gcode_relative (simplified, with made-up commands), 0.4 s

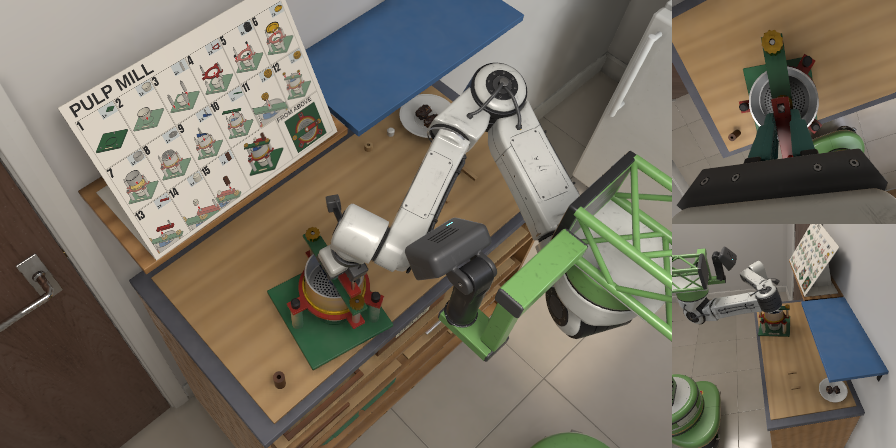R 700 205 231, 26 -6 -96, -20 -98 1, 21. Base. Camera 259 621 1359, 39 -36 -85, -67 -74 0

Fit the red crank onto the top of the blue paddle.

G91 G1 X-0.4 Y0.6 Z-8.5 A0.0 B0.0 C0.0 S0.0
